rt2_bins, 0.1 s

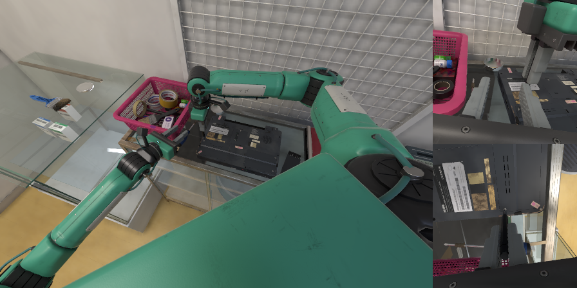R 548 -188 134, 0 1 -100, -78 63 0, 9. L 552 -93 152, 49 -85 -17, -86 -50 0, 40. Camera 121 -34 643, 52 -26 -81, -45 -89 0

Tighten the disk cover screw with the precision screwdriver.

0 128 128 128 128 128 128 255 128 128 128 128 128 128 163
